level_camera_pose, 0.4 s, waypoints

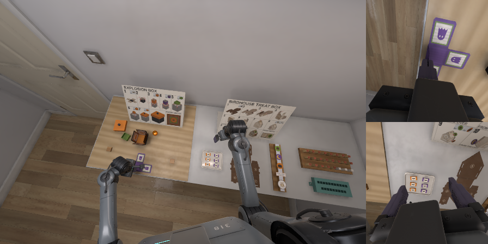R 247 788 198, 0 100 0, 98 0 20, 94. L -318 908 22, -2 100 -9, 15 9 98, 1. Base. Camera 989, 0 93 36, 100 0 0
R562697300500600500598500520094 L421727255498600491515509598001 B500500500

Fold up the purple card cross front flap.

R562697299500600500598500520094 L418727249507597522530477592000
